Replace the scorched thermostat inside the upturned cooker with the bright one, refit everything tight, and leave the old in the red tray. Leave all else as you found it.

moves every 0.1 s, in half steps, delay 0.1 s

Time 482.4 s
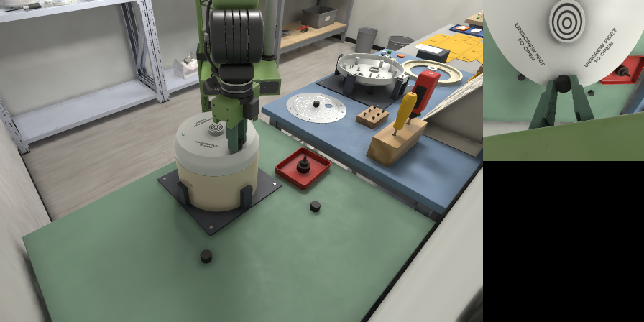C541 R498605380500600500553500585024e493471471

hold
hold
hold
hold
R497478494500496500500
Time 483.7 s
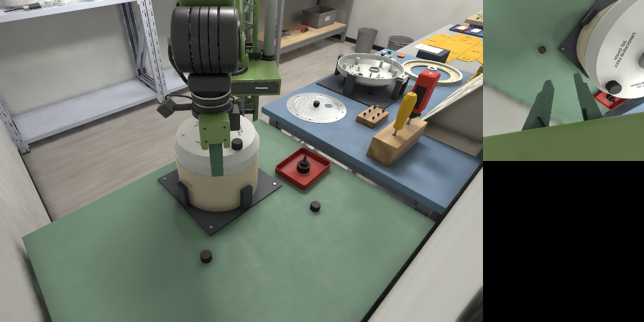C541 R488599353500600501480499598036e488482457

R474536436498422500500
R479552446500422500500
R484562459500422500500
R489574471498420500500
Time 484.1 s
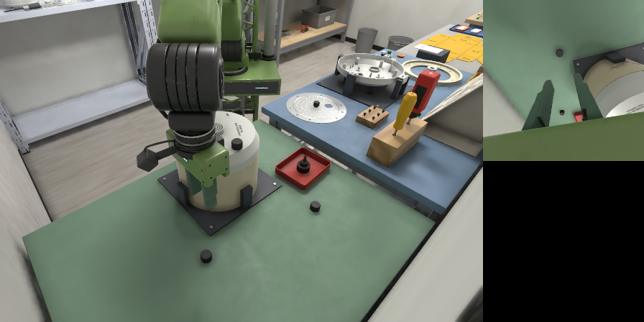C541 R482608339500600501429500570036e485494445

R494588484498420500500
R497596492498422500500
R500600498500434500500
R498592500500450500500
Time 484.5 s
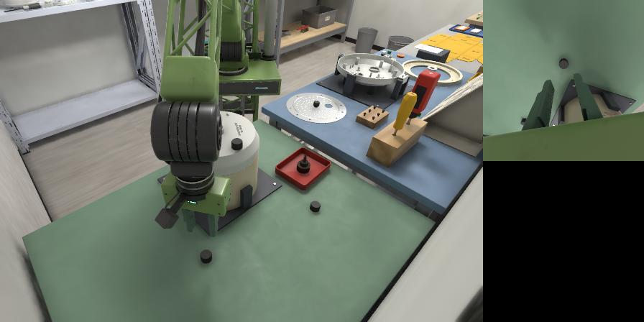C541 R481628336500600500402500518036e484504436

R500576500498472500500
R500556502
R500530500
R500514500500500500500
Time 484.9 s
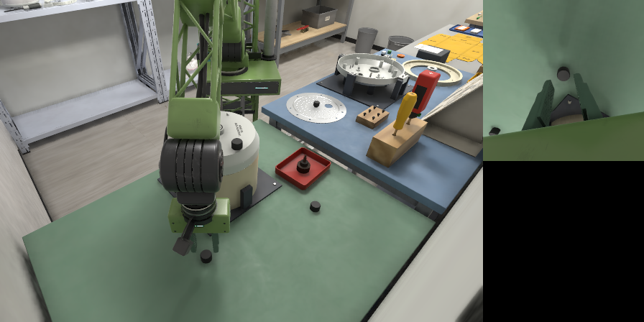C541 R481642336500600500400500501036e484511430

R500506500
hold
R500502500
hold
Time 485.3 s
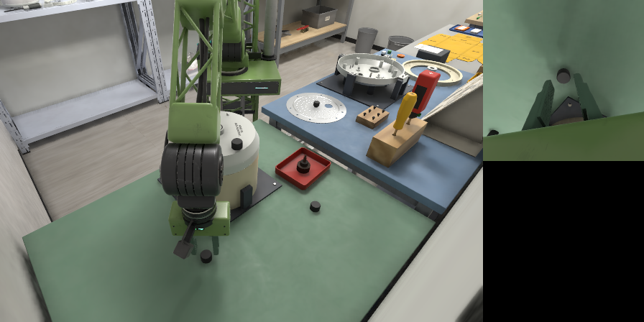C541 R481644336500600500400500501036e484512430

hold
R500512500
R500524500
R500530500
R500524500
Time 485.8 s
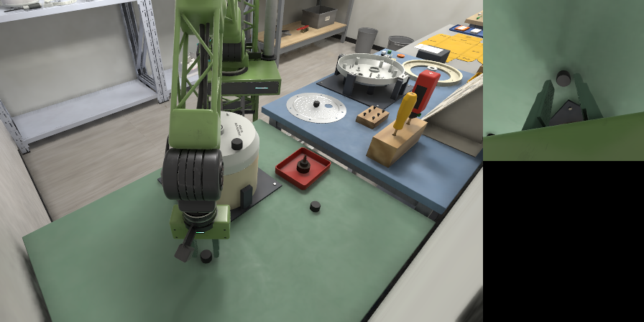C541 R481647336500600500400500501036e484514429

R500516500
R500510500
hold
R500502500
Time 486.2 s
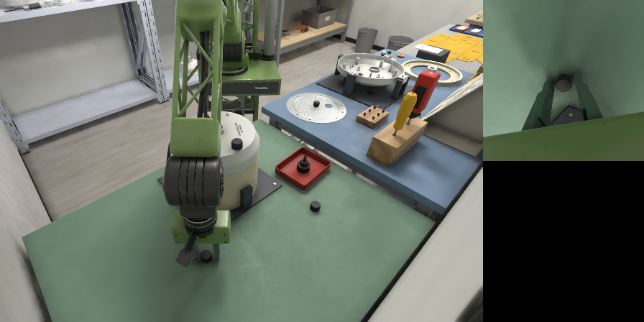C541 R481651336500600500400500501036e484516427

hold
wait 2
R500500500500500500482
hold
hold
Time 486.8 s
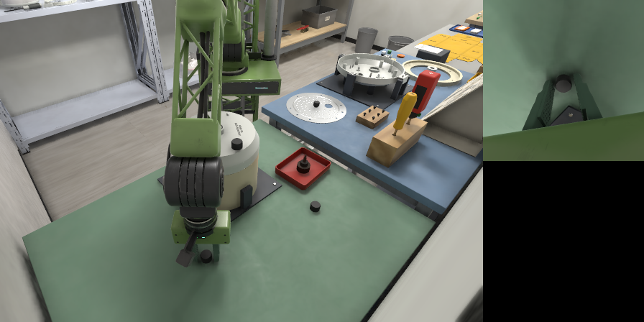C541 R481651336500600500400500501031e484516427

hold
hold
hold
R500500500500500500490
hold
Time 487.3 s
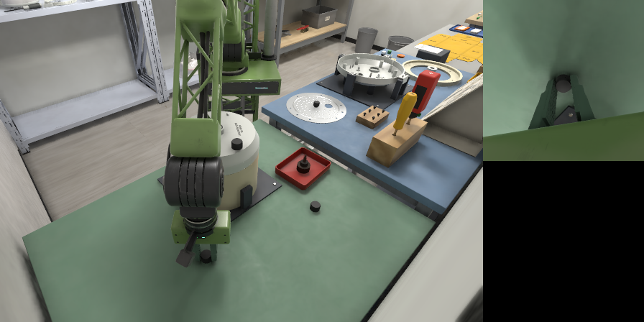C541 R481651336500600500400500501025e484516427

hold
hold
hold
R500472500
R500440500
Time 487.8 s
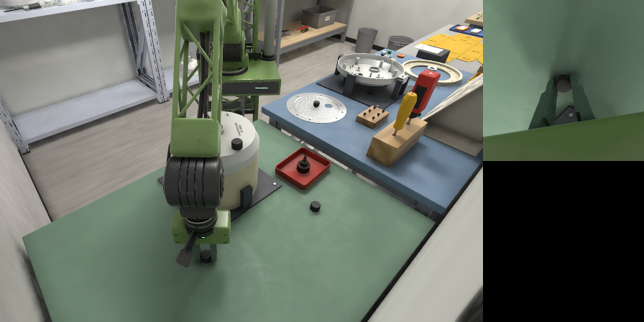C541 R481651336500600500400500501024e484516427

R500410502
R500398500
R500388500
R500386502502498500500
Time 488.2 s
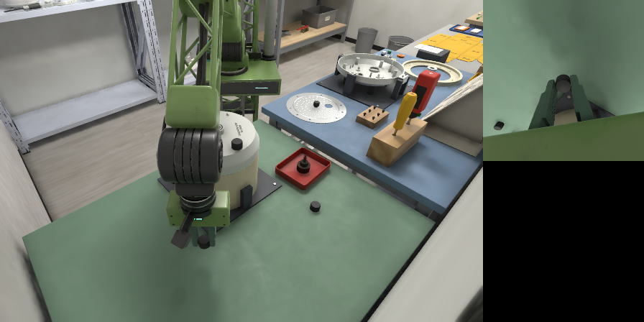C541 R481633336500600500400500501024e484507434

R501388512502486500500
R502392526500472500500
R507408548500450500500
R510432565500430500500
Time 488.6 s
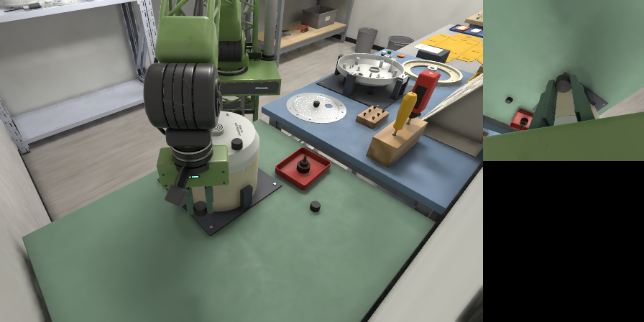C541 R481609339500600500401500490024e484495443

R511458573500420500500
R511476575500418500500
R511492575502418502500
R511496575502418502500
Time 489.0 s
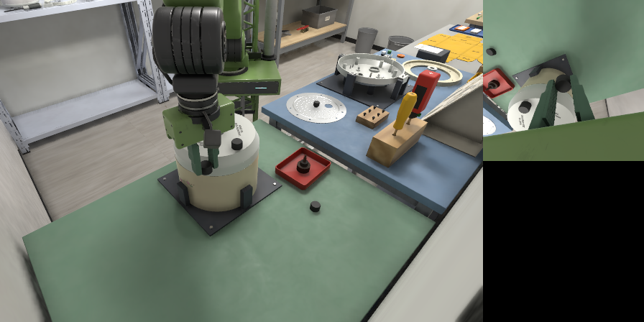C541 R484598354500600499422500438024e486481457

R511498575502416500500
R509500575500416500500
R509500575500418500500
R511498577502418500500
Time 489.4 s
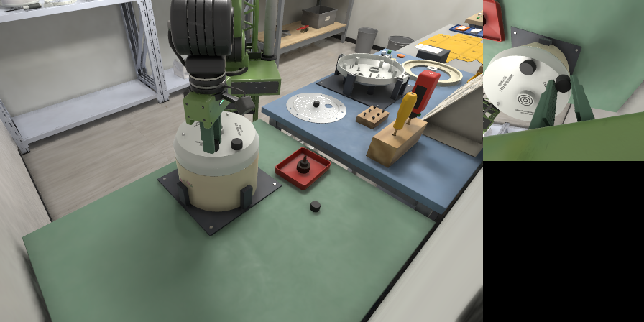C541 R486598371500600499474499403024e487472469

R511500575502418500500
R509500575500418500500
R509500575500418500500
R511498575502418500500
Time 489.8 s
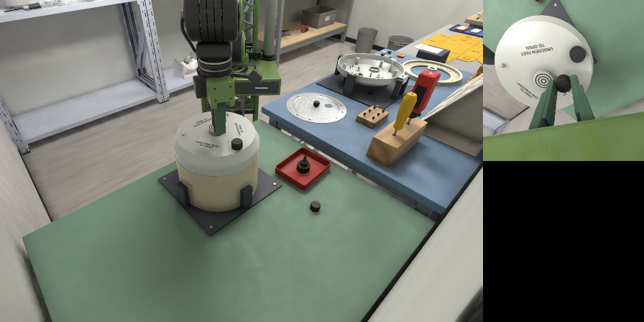C541 R488598388500600499536500407024e488464480

R511500575502418500500
R509500575500418500500
R508500567500426500500
R510506557502438500500
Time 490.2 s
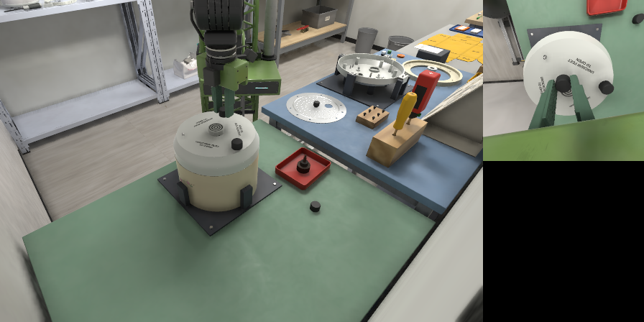C541 R490598404500600499584500445024e489458491

R506518538502456500500
R502526522500474500500
R501522510500488500500
R500512504
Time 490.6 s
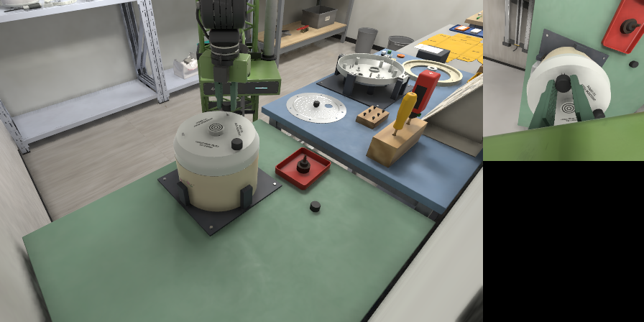C541 R492601414500600500597500477024e490456495

hold
hold
R500500500
hold
hold
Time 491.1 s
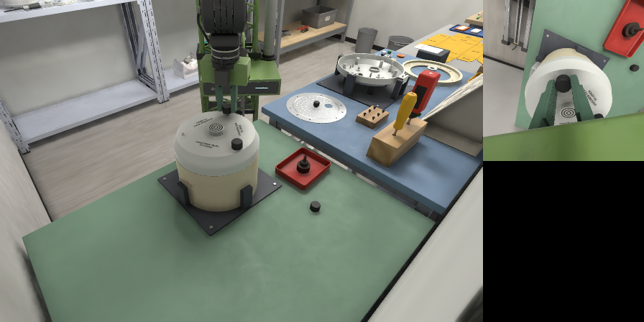C541 R492603414500600500598500479024e490456494

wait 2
R502502500
R502504500
R500508500
R500508500
R500508500
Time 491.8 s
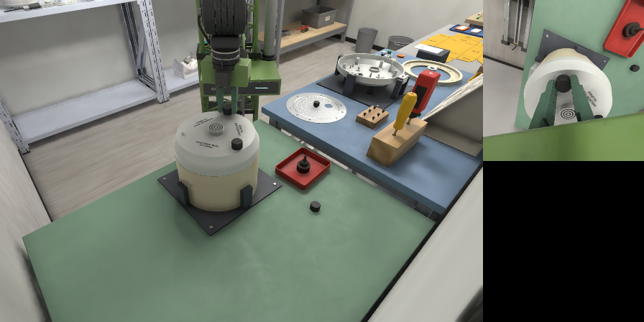C541 R492604414500600500598500479024e490457494

R500506500
hold
hold
R500504500500534500500
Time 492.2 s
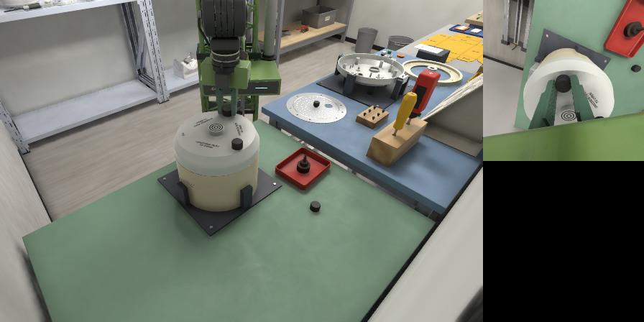C541 R492605414500600500598500478024e490457493

R500504500500570500500
R500504500500582500500
R500502500500582500500
R500502500500582500500
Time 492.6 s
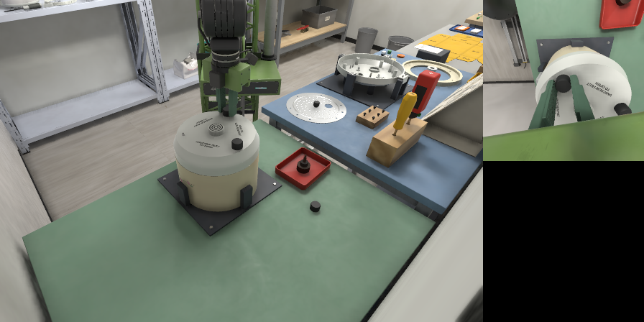C541 R492605414500600500576500436024e490457493

R500502500500582500500
R500502500500582500500
R500502500500582500500
R500502500500582500500
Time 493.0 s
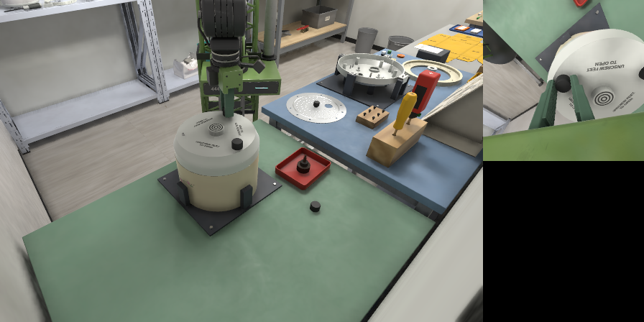C541 R492605414500600500525500403024e490457493

R500502500500584500500
R500502500500584500500
R500502500500582500500
R500502500500582500500
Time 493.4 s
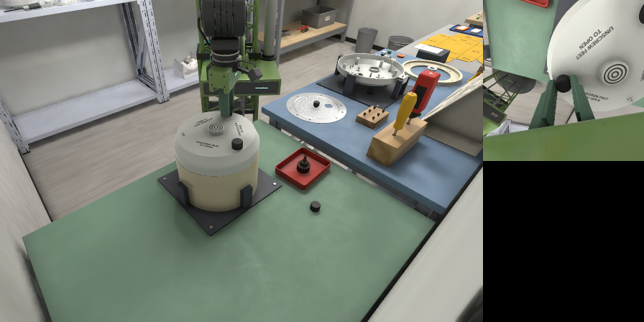C541 R492605414500600500464500407024e490457493

R502502500500582500500
R502502500500582500500
R500502500500582500500
R500502500500582500500
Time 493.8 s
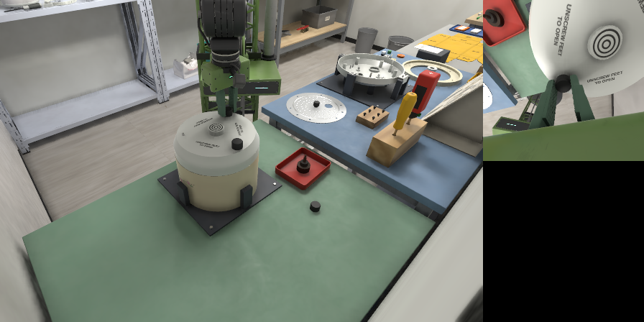C541 R492605414500600500417500444024e490457493

R502502500500584500500
R502502500500584500500
R502502500500582500500
R500502500500582500500
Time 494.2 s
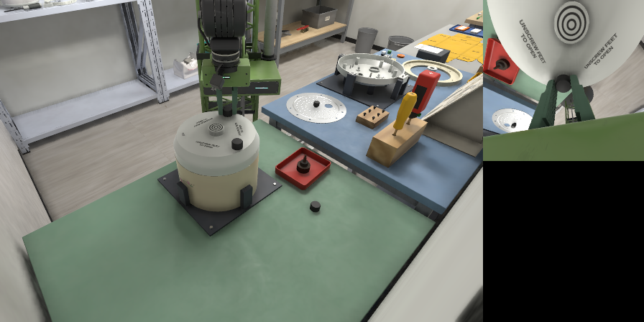C541 R492605414500600500400500503024e490457493

R500502500500582500500
R502502500500582500500
R502502500500582500500
R502502500500582500500
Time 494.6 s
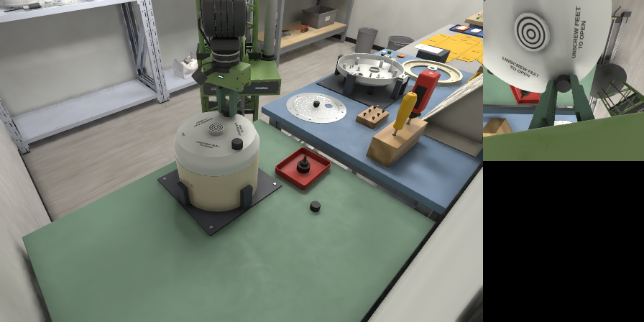C541 R492605414500600500420500560024e490457493

R500502500500584500500
R500502500500584500500
R500502500500582500500
R500502500500582500500
